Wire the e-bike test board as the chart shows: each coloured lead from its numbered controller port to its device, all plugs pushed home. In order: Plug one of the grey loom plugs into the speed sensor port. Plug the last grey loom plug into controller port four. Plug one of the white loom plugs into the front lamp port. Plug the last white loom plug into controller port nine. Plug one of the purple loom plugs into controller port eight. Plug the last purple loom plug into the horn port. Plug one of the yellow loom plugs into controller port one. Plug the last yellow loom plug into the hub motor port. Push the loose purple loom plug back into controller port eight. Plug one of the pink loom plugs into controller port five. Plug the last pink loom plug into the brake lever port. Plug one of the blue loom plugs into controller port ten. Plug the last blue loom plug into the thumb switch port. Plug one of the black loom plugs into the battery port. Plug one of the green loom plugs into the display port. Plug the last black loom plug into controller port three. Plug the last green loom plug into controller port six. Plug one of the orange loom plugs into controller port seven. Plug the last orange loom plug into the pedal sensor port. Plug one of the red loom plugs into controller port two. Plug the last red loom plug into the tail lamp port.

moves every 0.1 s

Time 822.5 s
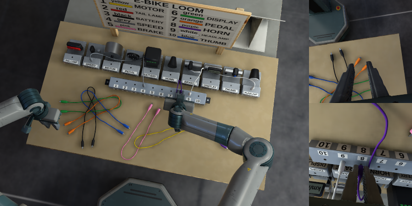C577 R529862344511579560402500519012e589775264 L392824297497598483402501519029e327740259

R501514498
R501511498
R501503498
R501498498
R501497498e499495502
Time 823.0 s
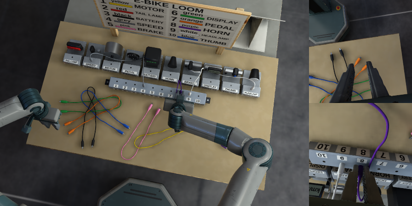C577 R529863344511579561402500519012e589777263 L392824297497598483402501519029e327740259

R501497498499500500500e498494503
Re497496503
hold
hold
hold
R501497498500500500516
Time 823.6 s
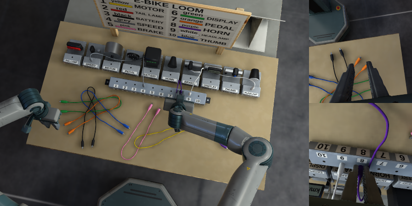C577 R529863344511579560402500519012e589776264 L392824297497598483402501519029e327740258

hold
hold
hold
R500492494
R498478485
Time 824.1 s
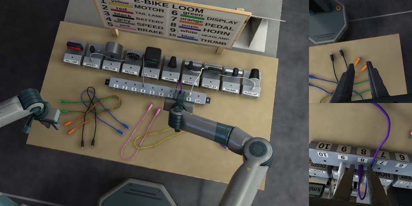C577 R529863344511579560402500519028e589775264 L392824297497598483402501519029e327740259

R499465473496497501500
R504458462490492502500e524462488
R511461457482486502500
R519471455475482502500
R524482457471479501500
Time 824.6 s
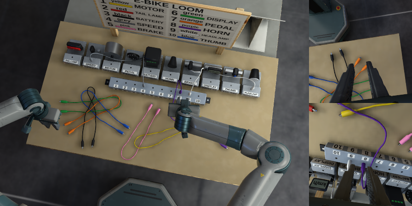C577 R531849330504588548400501507028e599761259 L392824297497598483402501519029e327740259

R526491460469478500500
R527496464469477499500
R527500466469477497500
R527501468469477495500
R526503469470477493500
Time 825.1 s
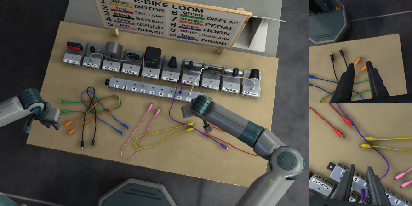C577 R541847317498599512402501479028e602752255 L392824297497598483402501519029e327740259

R526503470470477491500
R526504469471477488500
R528504469472477486500
R528504469473477484500e465506525
R529505468475477482500e463505525
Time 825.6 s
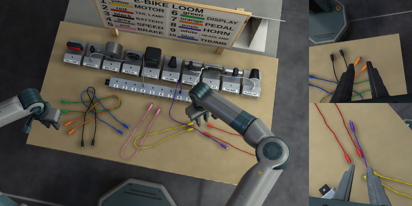C577 R553850304518594471416500446028e592754263 L392824297497598483402501519029e327740259

R530507468476477481500
R532510467477477479500
R534514466478477478500
R532520468482479479500
R528527474486483482500
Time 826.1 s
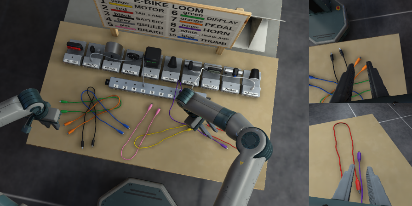C577 R566855291554572456437499422028e580759271 L392824297497598483402501519029e327740259

R521526482491488487500
R512518490
R506508495
hold
hold
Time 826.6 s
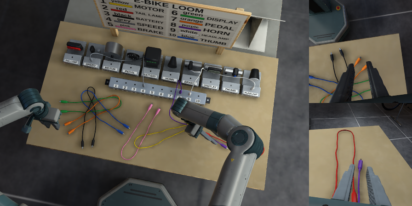C577 R571862287566561457446500416028e576766272 L392824297497598483402501519029e327740259

hold
R510507492
R520514486500501500500e511506494
R526521481
R526522482501501500500
